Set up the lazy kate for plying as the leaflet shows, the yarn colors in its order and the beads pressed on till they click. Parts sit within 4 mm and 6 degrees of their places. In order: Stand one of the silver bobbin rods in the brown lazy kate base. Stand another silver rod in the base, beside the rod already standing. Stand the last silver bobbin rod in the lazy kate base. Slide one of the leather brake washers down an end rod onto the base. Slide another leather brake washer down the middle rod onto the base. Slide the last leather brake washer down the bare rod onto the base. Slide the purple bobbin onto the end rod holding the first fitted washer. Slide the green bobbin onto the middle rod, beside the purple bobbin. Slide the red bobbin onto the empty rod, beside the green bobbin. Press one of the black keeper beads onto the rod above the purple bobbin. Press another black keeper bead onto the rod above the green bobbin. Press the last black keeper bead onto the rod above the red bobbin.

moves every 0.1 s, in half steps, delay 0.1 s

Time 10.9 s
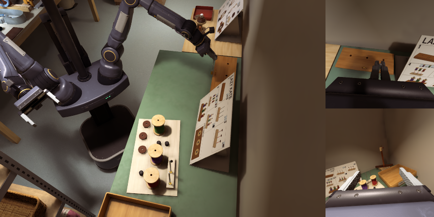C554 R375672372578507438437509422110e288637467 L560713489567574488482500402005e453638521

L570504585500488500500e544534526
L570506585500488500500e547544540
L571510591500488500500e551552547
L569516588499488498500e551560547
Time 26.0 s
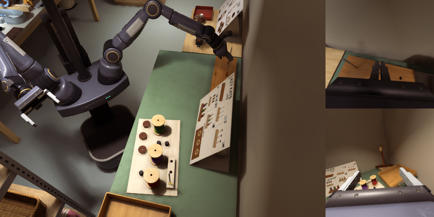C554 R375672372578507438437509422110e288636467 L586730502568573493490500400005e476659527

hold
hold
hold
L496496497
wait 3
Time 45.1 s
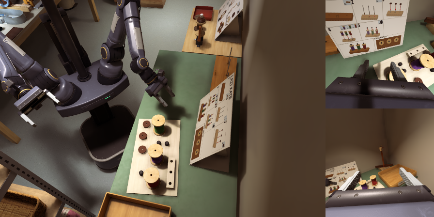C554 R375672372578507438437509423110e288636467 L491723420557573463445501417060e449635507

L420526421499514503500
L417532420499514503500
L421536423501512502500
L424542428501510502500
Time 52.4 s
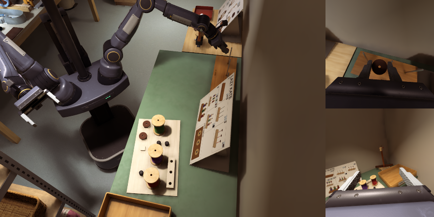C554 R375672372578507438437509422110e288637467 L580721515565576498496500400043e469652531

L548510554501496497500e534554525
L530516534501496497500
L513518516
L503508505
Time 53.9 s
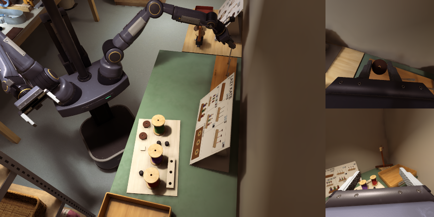C554 R375672372578507438437509422110e288637467 L592725528566575501501500400043e477665537

L498518501
L498518501
L497510499
hold
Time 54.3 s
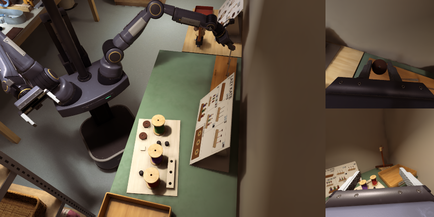C554 R375672372578507438437509422110e288637467 L592729528566575501501500400043e477666537

hold
hold
L498512501
L498532501
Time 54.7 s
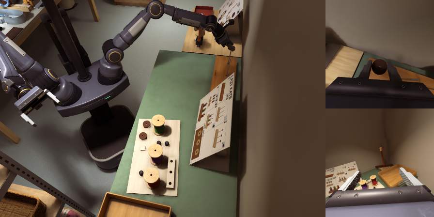C554 R375672372578507438437509422110e288637467 L592730528566575501501500400043e478666537

L498558501
L496574500
L497582499
L497582499
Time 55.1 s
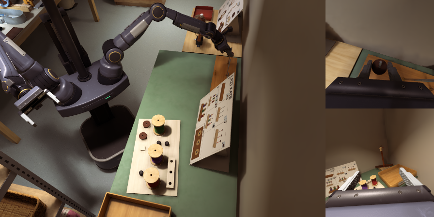C554 R375672372578507438437509422110e288637467 L592743528566575501501500400043e480670537

L497572499
L497556499500500500500
L497538499
L498524501
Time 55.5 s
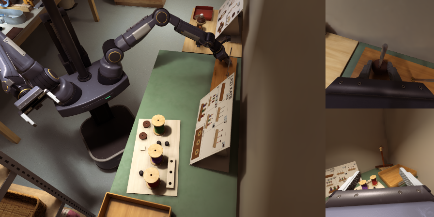C554 R375672372578507438437509422110e288637467 L592759528566575500501500400043e484677537

L498512501
L498504501500500500517
hold
hold
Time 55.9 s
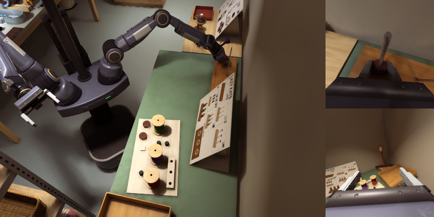C554 R375672372578507438437509422110e288637467 L592761528566575500501500400045e485679537

L497498499
hold
hold
L484484500
L467468498
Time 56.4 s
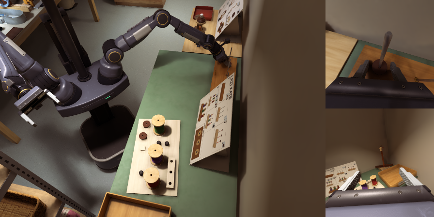C554 R375672372578507438437509422110e288637467 L592761528566575501501500400060e485679537

L443448488500504500500
L425440475500508500500
L412442464500510500500
L406452454501510502500
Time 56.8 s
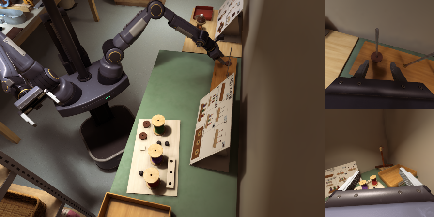C554 R375672372578507438437509423110e288637467 L579751524566575498497500400060e477665537

L404460446501512502500
L403464439501514502500
L404470438499514503500
L406472433498514501500
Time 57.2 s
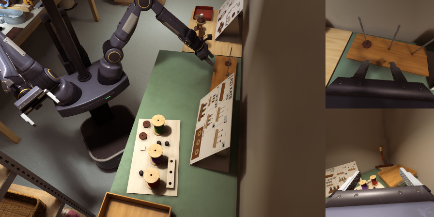C554 R375672372578507438437509423110e288637467 L559742513565576493488501401060e464649531

L408476432500514500500
L408480432501516502500
L407482430501516502500e442462470
L412484432500516500500e446468477
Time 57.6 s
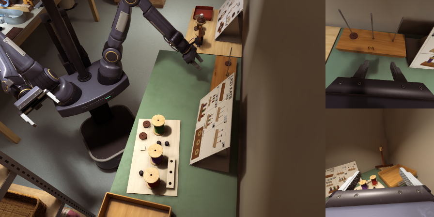C554 R375672372578507438437509423110e288637467 L539737499564576486478501403060e451638524

L411484426498518501500e449476494
L412486427499516503500
L412486423501516502500
L414486419500518500500
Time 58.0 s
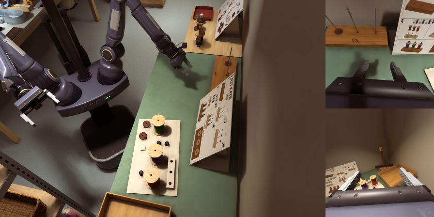C554 R375672372578507438437509423110e288637467 L520734483561576478466500406060e440632523

L417486420500518500500
L419488419501518502500
L419488415501518502500
L422488413499518503500
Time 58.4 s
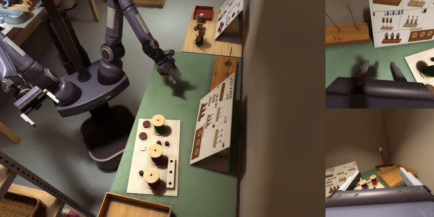C554 R375672372578507438437509422110e288637467 L502731465557577471454501411060e434631526

L428490414498518501500
L427490410500518500500
L432490410501518502500
L432490405499518503500
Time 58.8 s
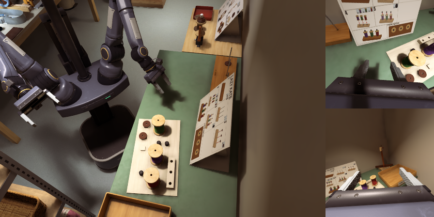C554 R375672372578507438437509423110e288637467 L487728446553577464443501418060e437631524

L434494401498516501500
L439498406500514500500
L438504404500516500500
L439512406500514500500
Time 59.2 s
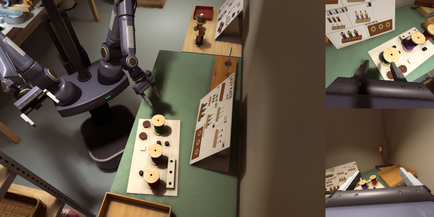C554 R375672372578507438437509423110e288637467 L473728425548577458433501425060e445633512

L441528409500514500500
L444544415498514501500
L451564427498512501500
L460580440498510501500
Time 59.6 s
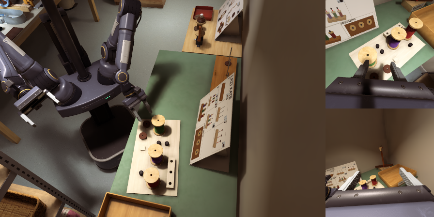C554 R375672372578507438437509423110e288637467 L461735405543577454426500432060e451638493

L473586460500510500500
L484584479500508500500
L492562493498506501500
L497542499
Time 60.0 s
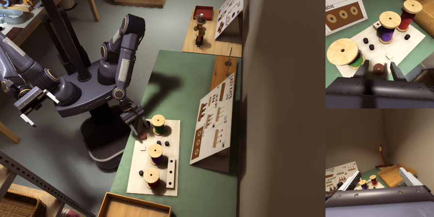C554 R375672372578507438437509423110e288637467 L456754397540578451422501437060e455648473

L501518502
hold
L499500503
hold
L499500503
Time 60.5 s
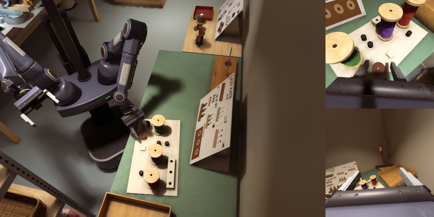C554 R375672372578507438437509422110e288637467 L455758397539577450422500438060e457651469

L501514502
L502532504
L500538504
L499534503
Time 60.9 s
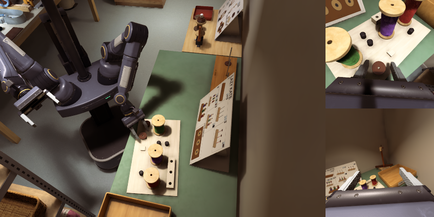C554 R375672372578507438437509422110e288637467 L456762397539578451422500438060e458654467

L498520501
L499510503
hold
hold
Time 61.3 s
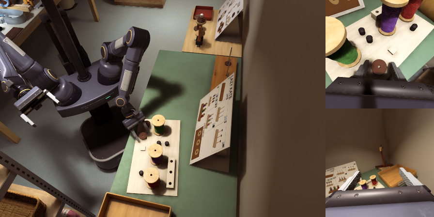C554 R375672372578507438437509422110e288637467 L456766397539577450422500438060e460658464

L500498500500500500460
L500498500500500500460
L498498501500500500460
L499500503
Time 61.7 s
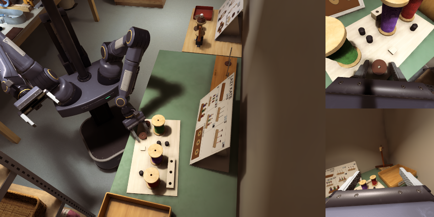C554 R375672372578507438437509422110e288637467 L456766397539578451422500438057e460658464

L499500503500502500460
L499500503500500500490
L501498502500500500490
L501484502500500500490
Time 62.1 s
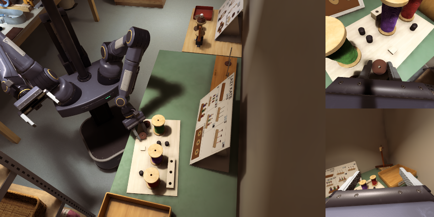C554 R375672372578507438437509422110e288637467 L456766397539578450422500438042e460658464

L501464502500498500500
L500434504500496500500
L501412506500494500500
L509398511500492500500
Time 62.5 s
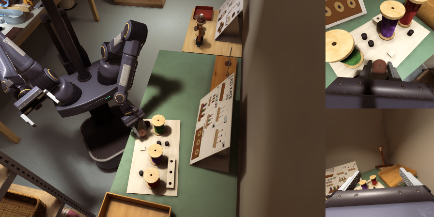C554 R375672372578507438437509422110e288637467 L456756398540578451423500437042e457652469

L513392516500492500500
L520394523500490500500
L525398532500488500500
L535402542500488500500
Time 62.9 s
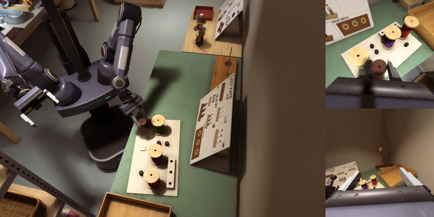C554 R375672372578507438437509422110e288637467 L459734402543578454427500432042e451640485

L543410554500488500500
L552426565500486500500
L559440575500486500500
L564462579502486499500
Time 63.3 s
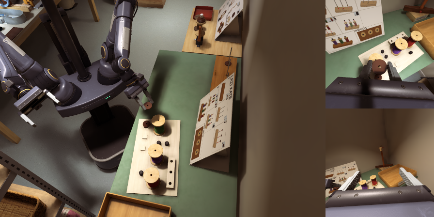C554 R375672372578507438438509422110e288637467 L469716414547578458434499425042e446634505

L571476584502484499500
L572488586500484500500
L572496586500484500500
L577500586500484500500
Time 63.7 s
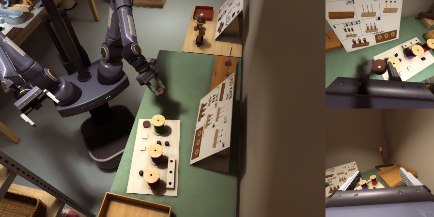C554 R375672372578507438437509422110e288637467 L484712432552578464443500418042e439632520

L579500582500484500500
L582502578500484500500
L583502575502484499500
L585502572502484499500
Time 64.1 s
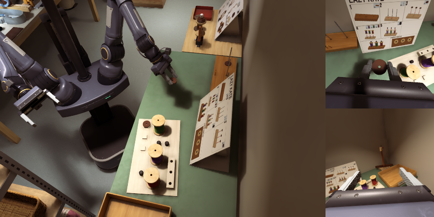C554 R375672372578507438437509422110e288637467 L499712447555578469452499413042e434631527

L588504573500484500500
L590506569499484498500
L592506568499484498500
L592508563500484500500
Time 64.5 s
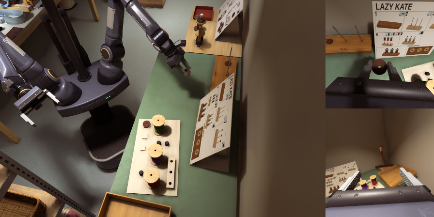C554 R375672372578507438437509422110e288637467 L521713464559578477463500407042e435631525

L593508561500484500500
L596508559502486499500
L596508559501486497500
L596510554499486498500
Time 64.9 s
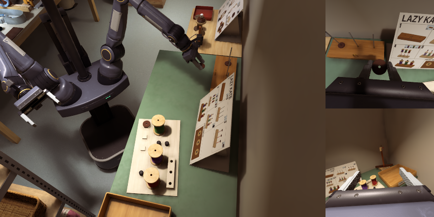C554 R375672372578507438437509422110e288637467 L541716477560578484474500403042e443633520

L595510553499488498500
L598510553502488499500e566538500
L596508554502490499500e570546516
L594510555499490498500e570554523
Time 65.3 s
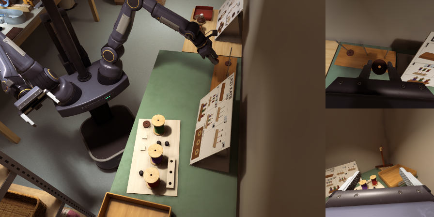C554 R375672372578507438437509422110e288637467 L563718489562578490483501401042e456639517

L589510549499492498500e566558525
L579514543499492498500e562560525
L563518536499494498500e552556524
L539520522e535542517
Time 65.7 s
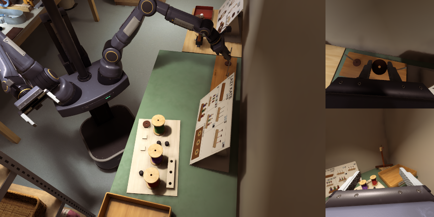C554 R375672372578507438437509422110e288637467 L581722499562578493489500401042e470652523

L516518509502498499500e518524508
L504510503
hold
hold
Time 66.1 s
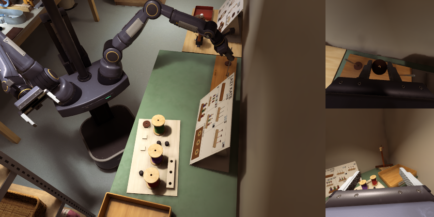C554 R375672372578507438437509422110e288637467 L585725501563578494490500400042e476658525

hold
L497504499
L497512499
L497518499
L498518501
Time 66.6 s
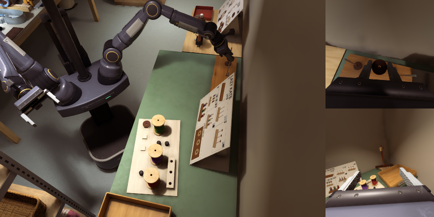C554 R375672372578507438437509422110e288637467 L585727501563578494490500400042e476658525

L498512501
hold
hold
hold
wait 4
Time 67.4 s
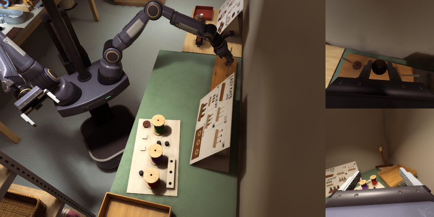C554 R375672372578507438437509422110e288637467 L585730501563578494490500400042e477659525

L496512502
L496532502
L498558501
L500574500
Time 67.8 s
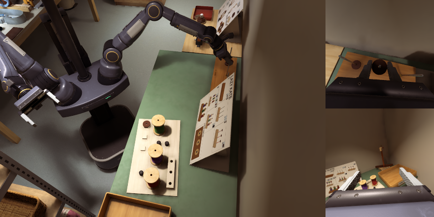C554 R375672372578507438437509422110e288637467 L585734501563578494490500400042e477660525

L497586499
L497584499
L498570501
L496556502
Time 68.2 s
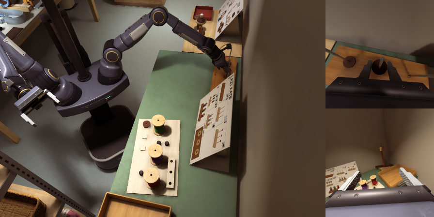C554 R375672372578507438437509422110e288637467 L585753501562578494490500400042e482667524

L496540500
L497526499
L500510500
L498504501500500500518
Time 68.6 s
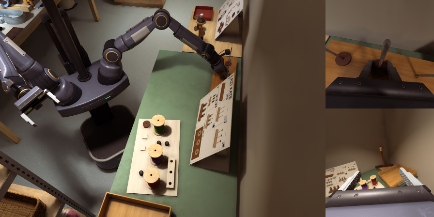C554 R375672372578507438437509422110e288637467 L585761501563578494490500400042e485672522

hold
hold
hold
hold
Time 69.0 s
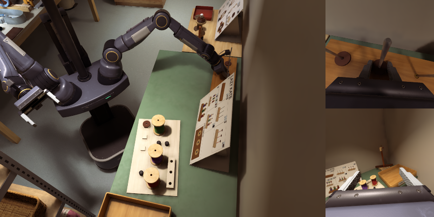C554 R375672372578507438437509422110e288637467 L585761501563578494490500400046e486672522

hold
hold
hold
L485484501
L469466501
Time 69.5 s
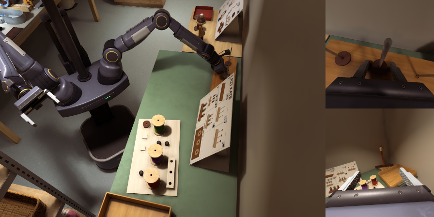C554 R375672372578507438437509422110e288637467 L585761501563578494490500400060e486672522

L449444498500504500500
L430432493500506500500
L416432485500508500500
L408440473500510500500
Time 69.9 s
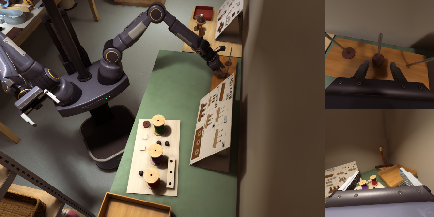C554 R375672372578507438437509422110e288637467 L575752501562578493488500401060e478660524

L402452463498512501500
L401462454498512501500
L402474447501512502500
L401482440501514502500
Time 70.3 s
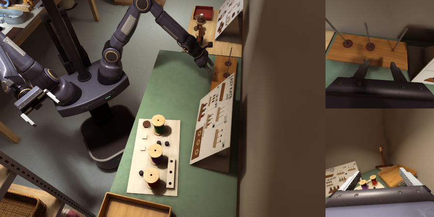C554 R375672372578507438437509423110e288637467 L555741493562578487480500402060e463645522

L404490438500514500500e448462472
L405496436500514500500e454468471
L404500430501514502500e461476478
L410506431499514503500
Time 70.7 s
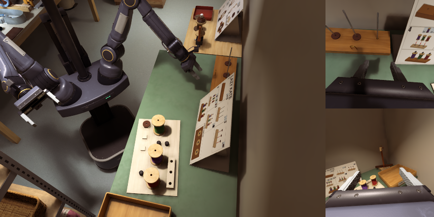C554 R375672372578507438437509423110e288636467 L535738480560578481470500405060e451636517

L409512429498514501500
L411514430500514500500
L413516429500516500500
L415518428501516502500
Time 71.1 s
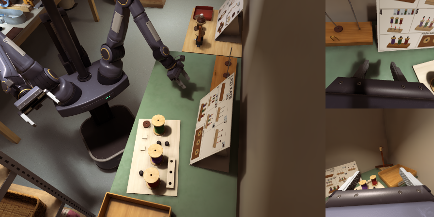C554 R375672372578507438437509423110e288637467 L518740466558578476461500408060e447634515

L415518428501514502500
L415518428498514501500
L414518426498514501500
L414518426500514500500
